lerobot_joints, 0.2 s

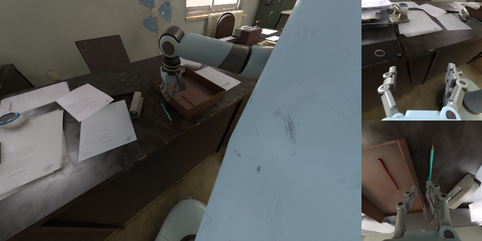R joints -5 42 109 33 -89 45, 385 -444 86, 19 -11 -98, 53 85 1, 23. L joints -9 37 86 -79 52 -80, 435 324 62, 55 -68 -49, -76 -65 6, 104. Torso joints 493. Camera 112 -68 420, 34 -58 -74, -87 -50 0
{"right_j1.pos": -5.3, "right_j2.pos": 41.8, "right_j3.pos": 109.4, "right_j4.pos": 33.3, "right_j5.pos": -88.5, "right_j6.pos": 44.8, "right_grip.pos": 22, "left_j1.pos": -8.8, "left_j2.pos": 37.1, "left_j3.pos": 86.0, "left_j4.pos": -79.4, "left_j5.pos": 52.1, "left_j6.pos": -80.2, "left_grip.pos": 100, "t1.pos": 493.5}

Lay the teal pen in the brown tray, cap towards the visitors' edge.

{"right_j1.pos": 2.5, "right_j2.pos": 33.1, "right_j3.pos": 100.6, "right_j4.pos": 31.8, "right_j5.pos": -97.4, "right_j6.pos": 39.7, "right_grip.pos": 22, "left_j1.pos": -8.8, "left_j2.pos": 37.1, "left_j3.pos": 85.9, "left_j4.pos": -79.4, "left_j5.pos": 52.1, "left_j6.pos": -80.3, "left_grip.pos": 100, "t1.pos": 493.5}
